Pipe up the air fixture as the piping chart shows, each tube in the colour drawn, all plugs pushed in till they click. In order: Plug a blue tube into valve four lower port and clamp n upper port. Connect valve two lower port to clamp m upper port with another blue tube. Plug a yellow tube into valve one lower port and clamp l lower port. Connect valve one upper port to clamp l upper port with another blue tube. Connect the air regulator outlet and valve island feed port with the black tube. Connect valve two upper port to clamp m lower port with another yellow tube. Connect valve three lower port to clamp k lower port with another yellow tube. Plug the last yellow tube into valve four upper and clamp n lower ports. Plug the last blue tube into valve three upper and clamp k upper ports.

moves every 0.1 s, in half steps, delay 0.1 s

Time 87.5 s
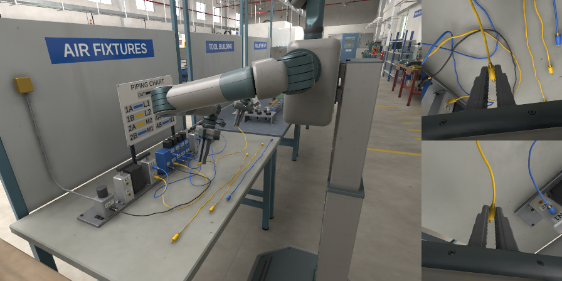C520 R536621653468593515406471481013e636524648 L480624516476594476570500428013e457536461

R431498435493468520500 L470490547501546498500
R433496436491468518500 L472492549503546500500
R434496434493466520500 L472492549503544500500
R433496433493466520500 L473492550502544501500
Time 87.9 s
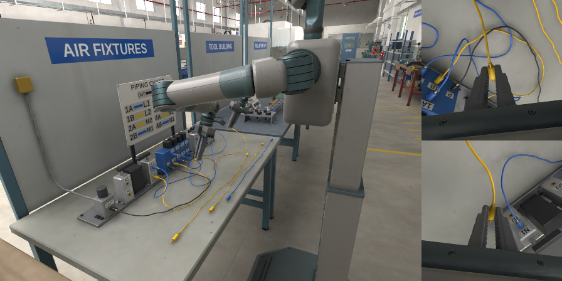C520 R523621643455589503416459464013e631525649 L474623525471594484547499412013e457532464

R434500434493466520500 L473492550502544501500
R433502436493468520500 L473492550500544500500
R435506437493468520500 L473492550501544498500
R435510437493468520500e441520499 L473492550501546498500e501478513
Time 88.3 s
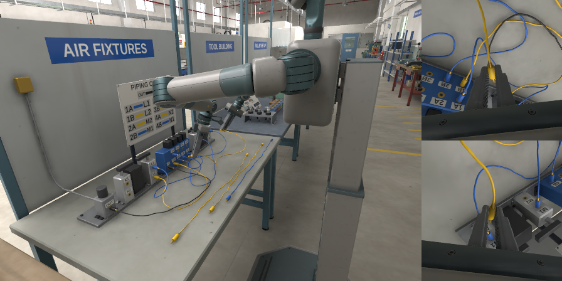C520 R510621630445583487432447449013e624528649 L469622536468594493518499402013e457529467

R437518437493466520500 L473494550503546500500
R438524439493466520500 L473494550502546501500
R438532439493468520500 L473496550502544501500
R437536441493470520500 L473498550502544501500
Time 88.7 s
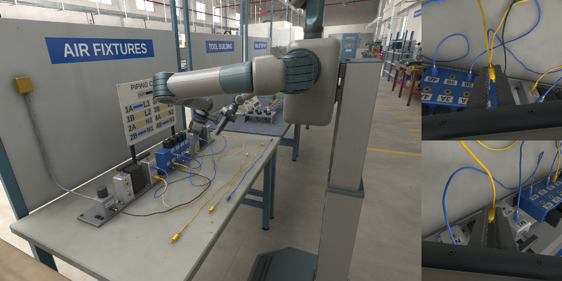C520 R499625621441576474448439440013e614533649 L465621544467595502493499400013e457525469

R440544443494476515500 L474500548501544498500
R441550449497482510500 L473502547501544498500
R444554454 L472514544503540500500
R447552461500496503500 L472526539502534501500
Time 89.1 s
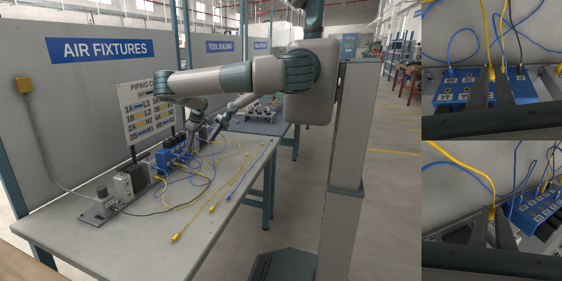C520 R487634611439569460465432435013e604545645 L459621554470595511463500407013e458524471

R456538475 L470532530
R464520491 L472524521502510501500
R478508499 L482514511
hold
